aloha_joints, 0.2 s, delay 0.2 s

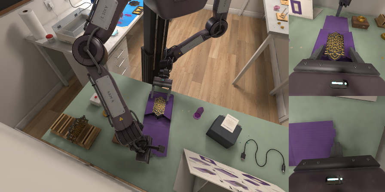R joints 39 49 -73 56 -42 1 -145, 487 -368 17, 18 23 -96, 79 -62 0, 0. L joints 13 6 -116 68 55 -24 -142, 238 -164 49, 66 -57 -49, -65 -76 1, 84. Torso joints 926. Base. Camera 619 -464 757, -51 26 -82, 47 88 -1
[0.231, 0.096, -2.016, 1.190, 0.961, -0.413, -2.481, 0.76, 0.679, 0.854, -1.272, 0.981, -0.738, 0.020, -2.532, 0.00, 0.926, 0.000, 0.000, 0.000]

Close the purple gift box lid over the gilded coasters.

[0.232, 0.099, -2.013, 1.187, 0.950, -0.420, -2.476, 0.76, 0.528, 1.069, -1.158, 1.248, -0.579, 0.172, -2.469, 0.00, 0.925, 0.000, 0.000, 0.000]
